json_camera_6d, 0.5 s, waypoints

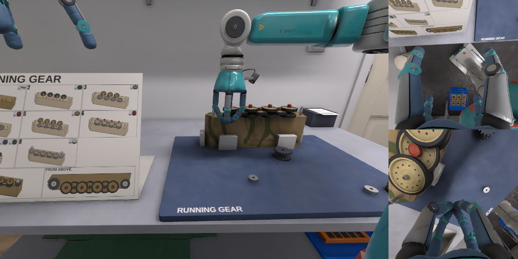R 93 -30 449, 0 94 35, -27 34 -90, 6, tips 0 -9 123, 10 0 123, 0 10 123, -10 0 123. L -193 -101 165, 0 93 36, 73 -24 64, 126, tips 0 73 123, 73 0 123, 0 -73 123, -73 0 123. Base. Head -43 21. Camera 1077, 0 -93 -36
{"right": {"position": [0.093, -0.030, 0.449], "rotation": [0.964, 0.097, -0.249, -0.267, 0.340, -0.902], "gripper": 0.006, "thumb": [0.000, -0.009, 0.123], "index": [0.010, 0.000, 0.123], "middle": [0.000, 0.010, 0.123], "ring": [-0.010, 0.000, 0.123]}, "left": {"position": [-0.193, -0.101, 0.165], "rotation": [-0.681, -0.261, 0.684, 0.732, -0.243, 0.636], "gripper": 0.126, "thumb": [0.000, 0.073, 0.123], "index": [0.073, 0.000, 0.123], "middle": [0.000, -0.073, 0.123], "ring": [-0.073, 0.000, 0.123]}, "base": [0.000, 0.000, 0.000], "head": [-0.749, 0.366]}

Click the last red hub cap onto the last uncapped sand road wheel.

{"right": {"position": [0.090, 0.064, 0.469], "rotation": [0.966, 0.095, -0.241, -0.259, 0.344, -0.902], "gripper": 0.000, "thumb": [0.000, 0.001, 0.117], "index": [-0.005, 0.000, 0.114], "middle": [0.000, -0.005, 0.115], "ring": [0.006, 0.000, 0.114]}, "left": {"position": [-0.193, -0.101, 0.165], "rotation": [-0.681, -0.262, 0.684, 0.732, -0.243, 0.636], "gripper": 0.126, "thumb": [0.000, 0.073, 0.123], "index": [0.073, 0.000, 0.123], "middle": [0.000, -0.073, 0.123], "ring": [-0.073, 0.000, 0.123]}, "base": [0.000, 0.000, 0.000], "head": [-0.749, 0.366]}
